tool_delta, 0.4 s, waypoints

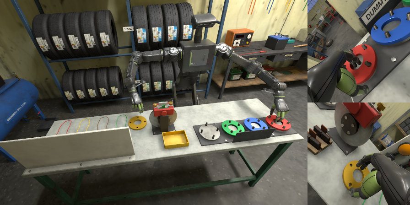R -147 722 852, 1 100 1, 42 0 -91, 61, tips 15 9 124, 24 85 125, 6 85 125, -10 40 66, -21 39 60. L 858 779 770, 2 100 -9, 13 8 99, 61, tips 15 -9 124, 24 -85 126, 6 -85 125, -10 -40 62, -21 -39 58. Base. Camera 820, -3 62 79, 100 5 0

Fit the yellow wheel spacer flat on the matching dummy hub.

R473499535499500510501t500500500i500500500m500500500r500500500l499500499 L500507459500500500499t500500500i500500500m500500500r500500503l500500502 B500500500
